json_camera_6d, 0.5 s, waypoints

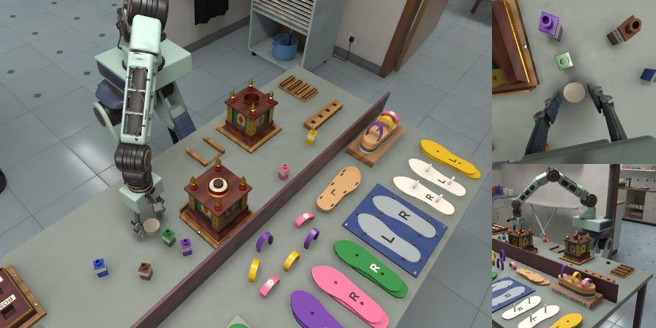R -277 169 1066, -5 66 75, -57 60 -56, 64. Base. Camera 1746, 6 -66 -75
{"arm": {"position": [-0.277, 0.169, 1.066], "rotation": [0.817, 0.462, -0.346, -0.574, 0.595, -0.562], "gripper": 0.064}, "base": [0.000, 0.000, 0.000]}

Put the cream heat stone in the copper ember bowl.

{"arm": {"position": [-0.277, 0.169, 1.066], "rotation": [0.817, 0.462, -0.346, -0.574, 0.595, -0.562], "gripper": 0.038}, "base": [0.000, 0.000, 0.000]}
